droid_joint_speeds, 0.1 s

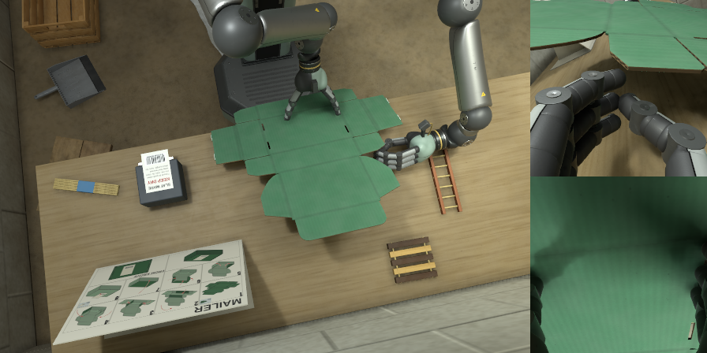R joints 96 -8 -123 112 -74 -38 123, 453 31 880, 57 1 -82, -1 100 1, 126, tips 0 -77 144, 23 76 146, 0 74 146, -23 74 147. L joints 63 32 -85 33 -51 79 74, 639 187 926, 8 -99 -11, -86 -1 -50, 0, tips 0 8 145, 23 -4 146, 0 -6 147, -23 -4 146. Torso joints 771. Base. Camera 846 -193 2009, -19 4 -98, 19 98 0

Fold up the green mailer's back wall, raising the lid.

[0.00, 0.00, 0.00, 0.00, 0.00, 0.00, 0.00, 0.06, 0.000, 0.000, 0.000, 0.000, 0.000, 0.000, 0.000, 0.000, 0.000, 0.000, 0.000, 0.000, -0.17, -0.17, 0.57, 0.20, -0.24, -0.60, -0.12, 1.00, 0.000, 0.039, 0.018, 0.000, -0.023, 0.007, 0.000, -0.028, 0.003, 0.000, -0.024, 0.007, 0.000, 0.000, 0.000, 0.00]
